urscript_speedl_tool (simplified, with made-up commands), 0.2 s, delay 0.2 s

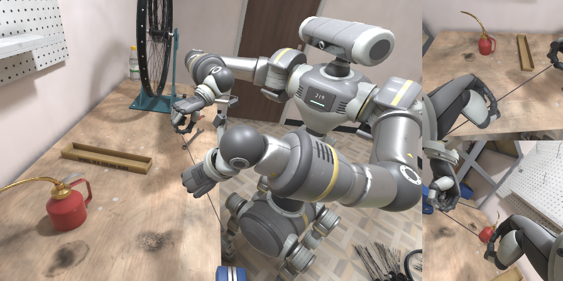R -44 324 518, -24 93 -27, -70 -36 -62, 0, tips 16 31 91, 16 43 91, 6 37 54, -8 35 49, -18 35 44. L 23 367 398, 20 75 64, 86 -44 26, 0, tips 15 -33 90, 16 -43 91, 6 -37 57, -8 -34 51, -18 -34 47. Camera 1413, 7 54 84, 99 -13 0

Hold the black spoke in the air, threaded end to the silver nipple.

right: speedl(in_tool([0.000, 0.000, 0.000, 0.00, 0.00, 0.00]), a=5)
right: rq_move(255)
right: set_thumb([-0.006, -0.001, 0.000])
right: set_index([0.000, 0.000, 0.000])
right: set_middle([0.000, 0.000, 0.000])
right: set_ring([0.000, 0.000, 0.000])
right: set_little([0.000, 0.000, 0.000])
left: speedl(in_tool([0.000, 0.000, 0.000, 0.00, 0.00, 0.00]), a=5)
left: rq_move(255)
left: set_thumb([0.000, 0.000, 0.000])
left: set_index([0.000, 0.000, 0.000])
left: set_middle([0.000, 0.000, 0.000])
left: set_ring([0.000, 0.000, 0.000])
left: set_little([0.000, 0.000, 0.000])
